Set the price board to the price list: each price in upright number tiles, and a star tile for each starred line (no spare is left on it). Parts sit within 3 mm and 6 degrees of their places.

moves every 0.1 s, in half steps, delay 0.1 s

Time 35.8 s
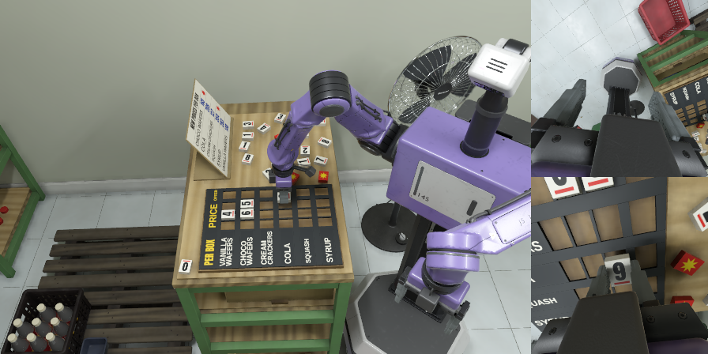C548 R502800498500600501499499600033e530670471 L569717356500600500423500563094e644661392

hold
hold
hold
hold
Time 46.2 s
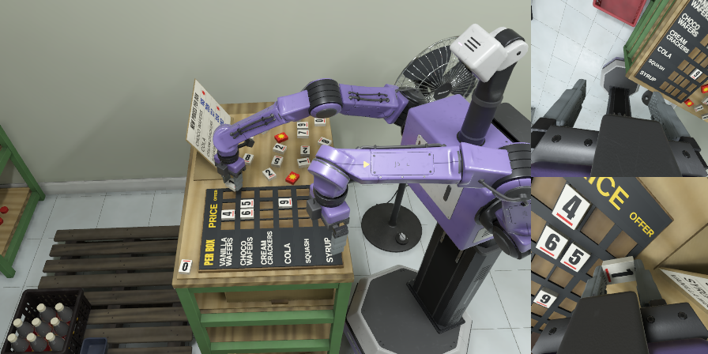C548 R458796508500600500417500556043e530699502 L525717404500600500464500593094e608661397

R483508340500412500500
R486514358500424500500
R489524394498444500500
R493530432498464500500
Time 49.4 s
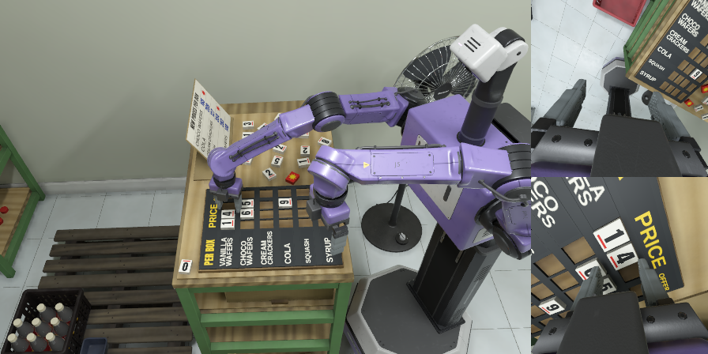C548 R457797491500600500405500533054e531703495 L525717404500600500464500593094e608661397

R531496665502618500500
R533500665502620498500
R533504665502618498500
R533508665500616500500
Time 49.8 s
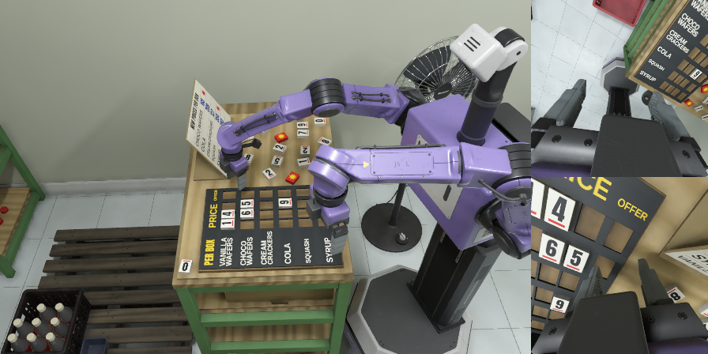C548 R462796517500600500445500583054e532697502 L525717404500600500464500593094e608661397

R531514659500610500500e484506554
R529520647500598500500
R523528618500578500500
R516536582502556500500
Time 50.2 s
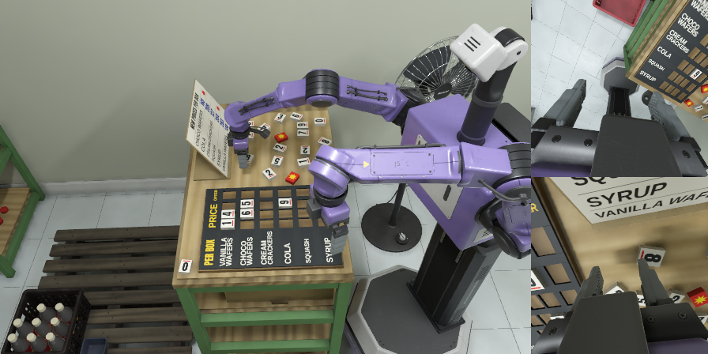C548 R467798543500600500504500600054e529697511 L525717404500600500464500593094e608661397

R509534547502536500500
hold
R501510506
hold
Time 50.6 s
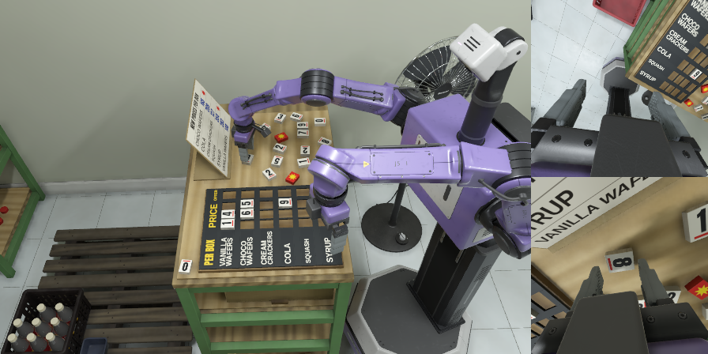C548 R469803554500600500530500595054e527700516 L525717404500600500464500593094e608661397

hold
hold
R500516500
R498530500
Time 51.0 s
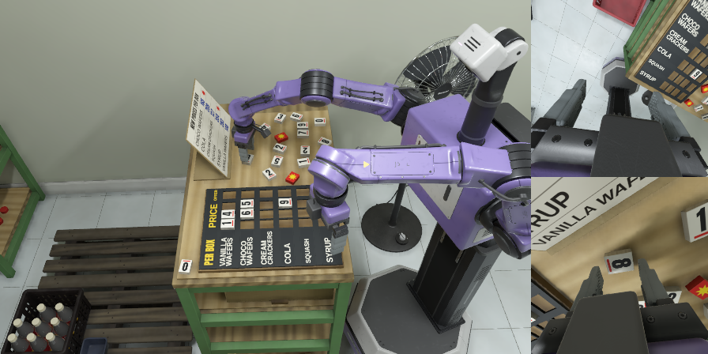C548 R469803554500600500531500595054e527701516 L525717404500600500464500593094e608661397

R498538500
R498534500
hold
R502510500
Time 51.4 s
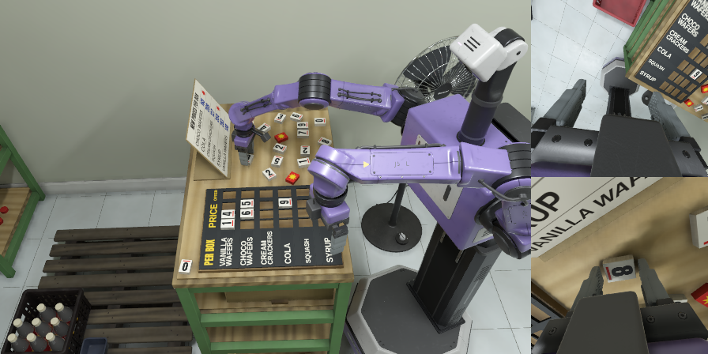C548 R468809554500600500530500595054e525704517 L525717404500600500464500593094e608661397

hold
R502500500500500502460
R500500500500500502460
R500500500500500500460
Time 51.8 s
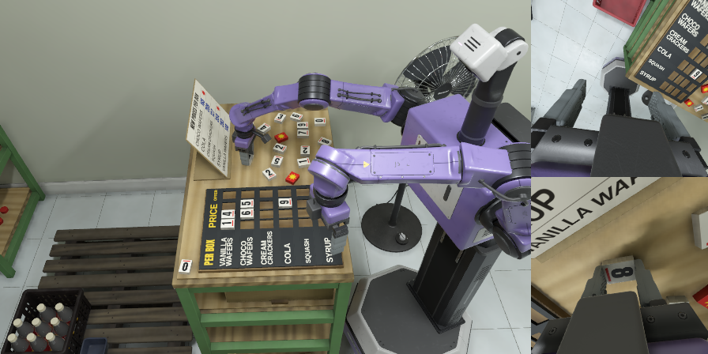C548 R469810554500600500530500595043e525705517 L525717404500600500464500593094e608661397

R498500500500498500490
R500496500500498500490
R500478498500498500490
R498458492500492500500
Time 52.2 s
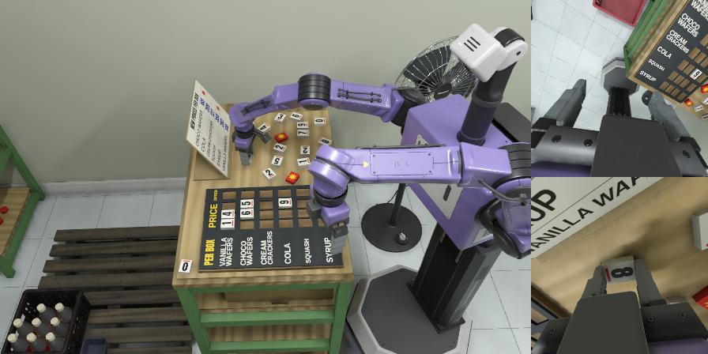C548 R469810554500600500530500596043e525705517 L525717404500600500464500593094e608661397

R491442467500468500500e516466477
R486438438500438500500e520462466
R477448407500412500500e518470458
R474462387500396500500
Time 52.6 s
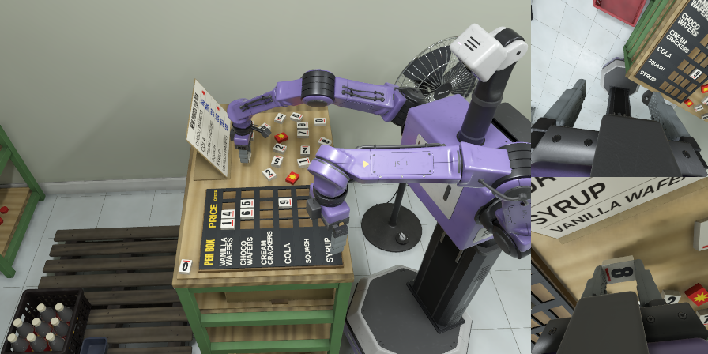C548 R467801548499600500510500600043e527700514 L525717404500600500464500593094e608661397

R470476380500388498500
R470484380500386500500
R470490381500386500500
R470494381500386500500e504510469
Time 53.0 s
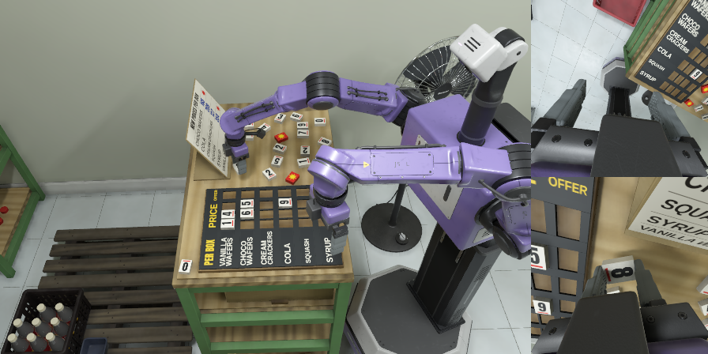C548 R462797529500600500450500587043e530697508 L525717404500600500464500593094e608661397

R470496380500386500500e500518469
R472500377500386500500e498524470
R472506381500394500500e495530474
R475514395500406500500e492536479
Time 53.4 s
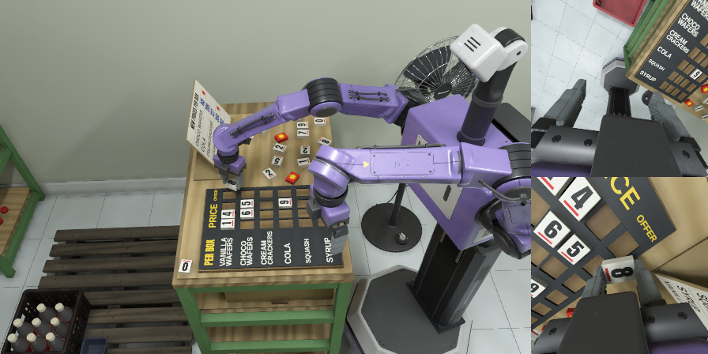C548 R458796510500600501408500539043e530699503 L525717404500600500464500593094e608661397

R481526422498430500500e491540485
R486532452498452500500
R493526477498474500500
hold
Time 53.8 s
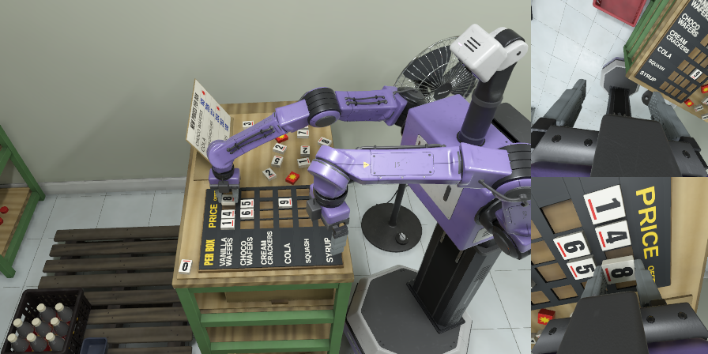C548 R455800497500600500400500501043e529705500 L525717404500600500464500593094e608661397

hold
hold
hold
R500512502
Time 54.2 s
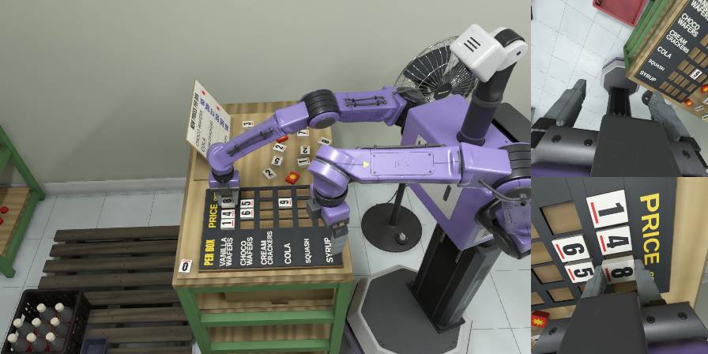C548 R455801497500600500400500498043e528707500 L525717404500600500464500593094e608661397

R498522502
R498526502
R498522502
R500516500
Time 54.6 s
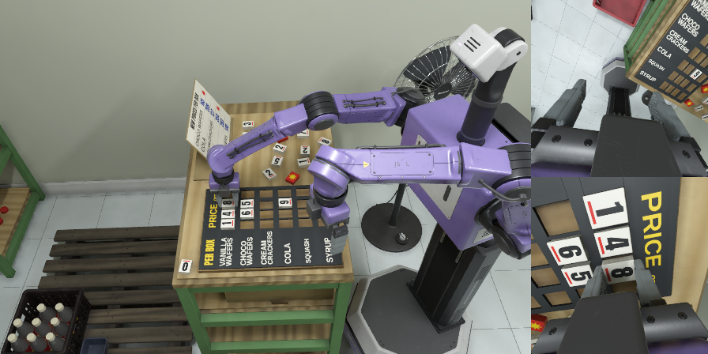C548 R454805497500600500400500498043e528708501 L525717404500600500464500593094e608661397

R500512500
hold
hold
hold
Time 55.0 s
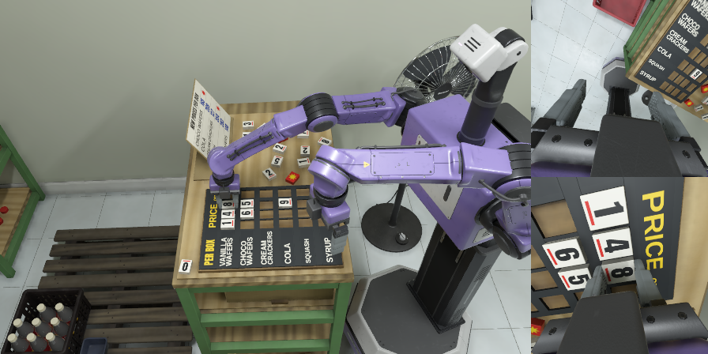C548 R454806497500600500400500498043e527710501 L525717404500600500464500593094e608661397

hold
R500502500500500500511
hold
hold
hold
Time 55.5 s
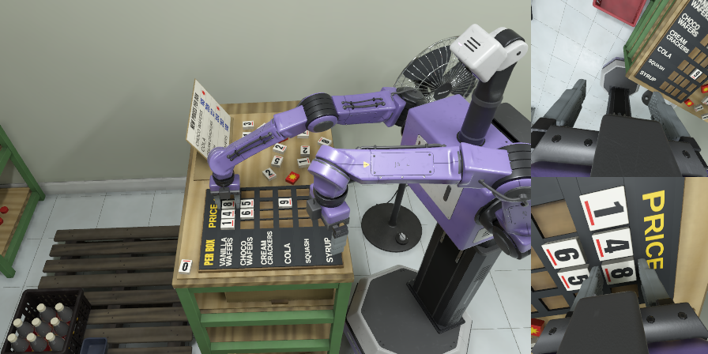C548 R454807497500600500400500498054e527710501 L525717404500600500464500593094e608661397

R502488502
R503468504
R505452526
R510446559500502500500
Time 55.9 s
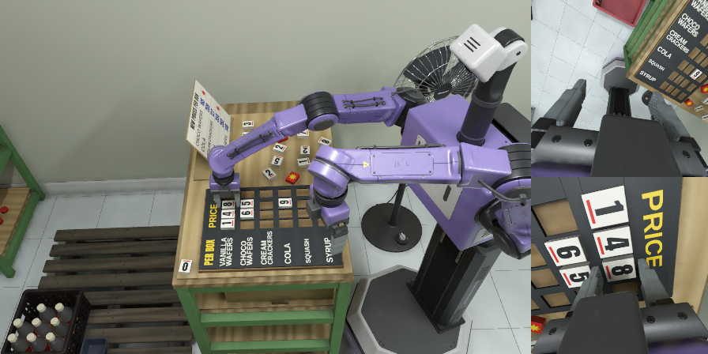C548 R454804497500600500400500498054e528709501 L525717404500600500464500593094e608661397

R515454595
R519466618500504500500
R522480630e502460553
R523488636e501470555
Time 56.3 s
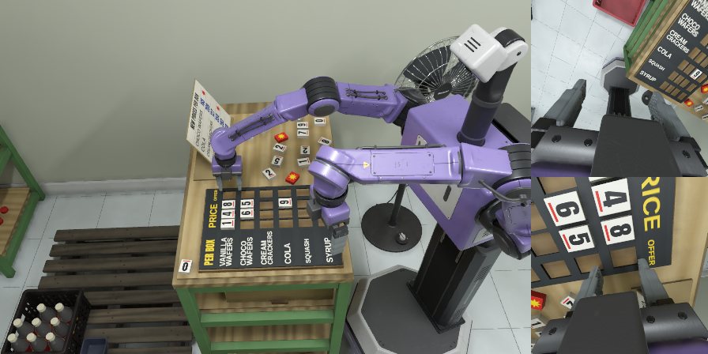C548 R457797512499600500400499500054e529700506 L525717404500600500464500593094e608661397

R523494638502504500500
R523496638
R523498638
R523502638500504500500
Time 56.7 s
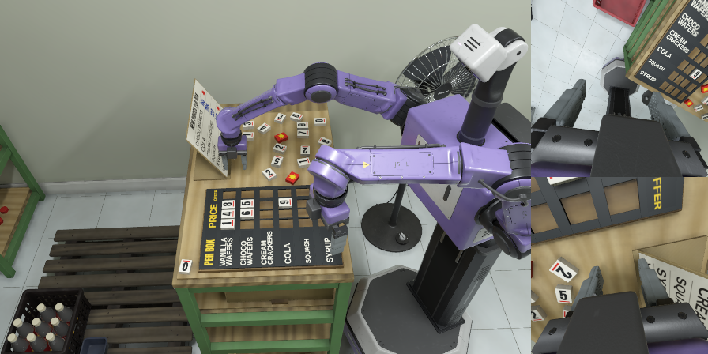C548 R460796534500600500400500501054e529696515 L525717404500600500464500593094e608661397

R523504638
R523506638
R521506639502502500500e498516574
R523508636502504500500e498522574
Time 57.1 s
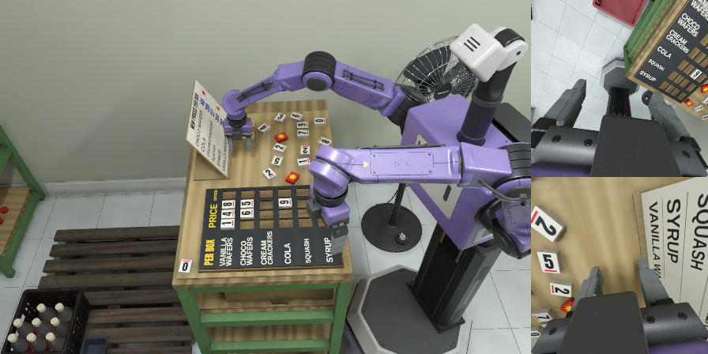C548 R464796557500600500400500503054e529695528 L525717404500600500464500593094e608661397

R522512632e499528569
R521520626500504500500e501536569
R517526607
R513534575
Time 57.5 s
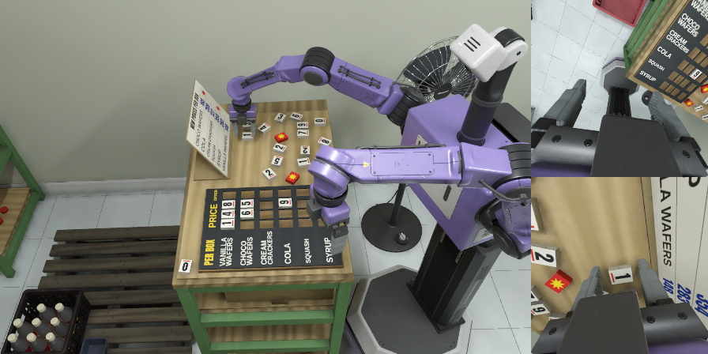C548 R467799578500600500400500505054e529699540 L525717404500600500464500593094e608661397

R506532542
R503522518
hold
hold
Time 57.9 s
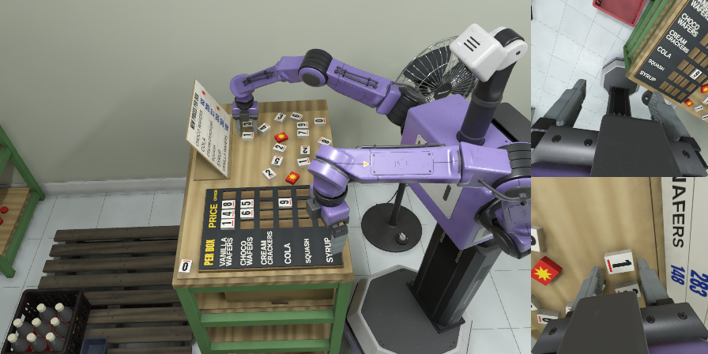C548 R468803585500600500400500505054e529705546 L525717404500600500464500593094e608661397

hold
hold
R500516500
R500530500
R500538500
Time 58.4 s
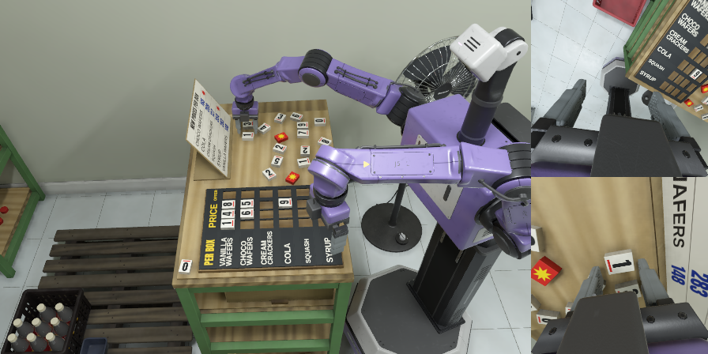C548 R468804585500600500400500505054e528705546 L525717404500600500464500593094e608661397

R500534502
R502522500
R502510500
hold
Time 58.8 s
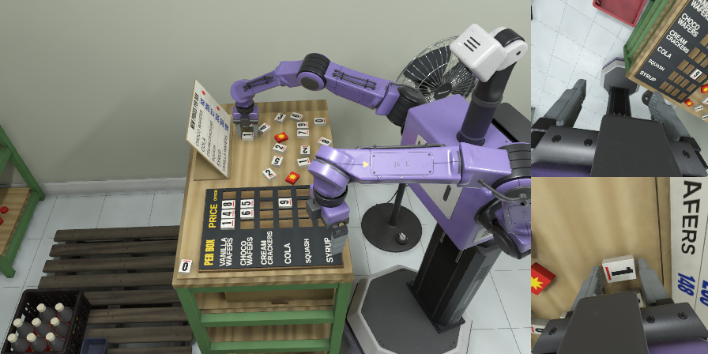C548 R468809585500600500400500505054e528709547 L525717404500600500464500593094e608661397

R500500500500500500460
R500500500500500500460
R500500500500500500460
R500500500500500500490
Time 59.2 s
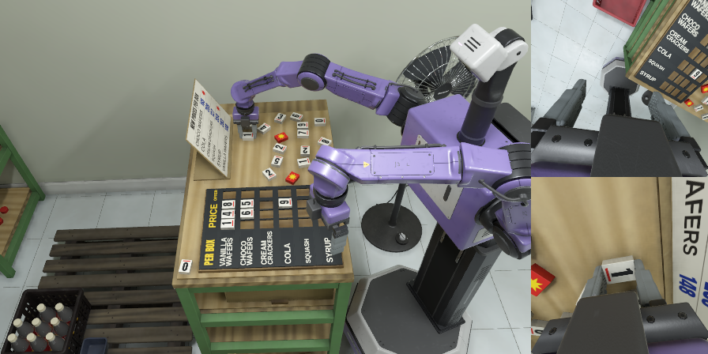C548 R468810585500600500400500505043e528710547 L525717404500600500464500593094e608661397

R500496500500500500490
R499478496500500500490
R500456488
R501442453
R503442414500498500500
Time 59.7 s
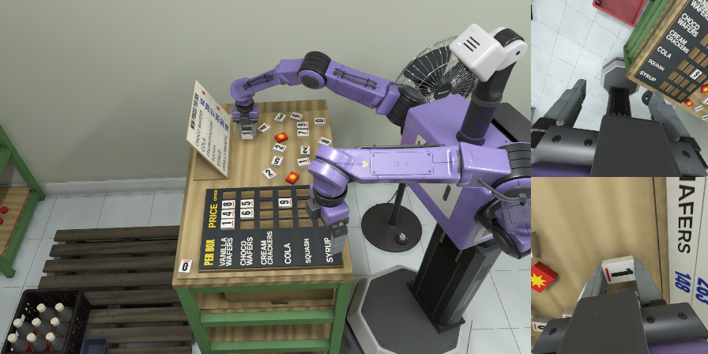C548 R468806584500600500400500506043e528707546 L525717404500600500464500593094e608661397

R505454381e506432419
R503468363
R504480354500498498500
R503486353500496498500
